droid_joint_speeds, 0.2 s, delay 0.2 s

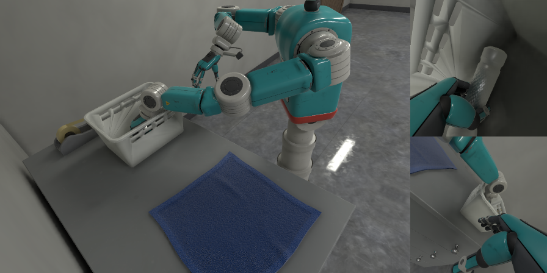R joints 93 41 -82 133 -125 74 -116, 315 -13 111, 12 8 -99, 84 53 14, 63, tips 10 -8 81, 14 69 82, 3 70 83, -8 70 80, -19 69 68. L joints 79 11 -66 36 60 -56 -1, 519 94 17, 0 11 -99, -92 38 4, 7, tips 9 -21 80, 14 -39 81, 4 -38 81, -7 -41 79, -18 -43 71. Torso joints 412. Camera 301 655 476, 5 -75 -65, -99 3 -11

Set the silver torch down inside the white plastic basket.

[0.00, 0.00, 0.00, 0.00, 0.00, 0.00, 0.00, 0.00, 0.000, 0.000, 0.000, 0.000, 0.000, 0.000, 0.000, 0.000, 0.000, 0.000, 0.000, 0.000, 0.000, 0.000, 0.000, 0.00, 0.00, 0.00, 0.00, 0.00, 0.00, 0.00, 0.85, -0.004, 0.107, 0.040, 0.000, -0.056, 0.015, 0.000, -0.036, 0.015, 0.000, -0.025, 0.005, -0.005, -0.030, 0.005, 0.000]
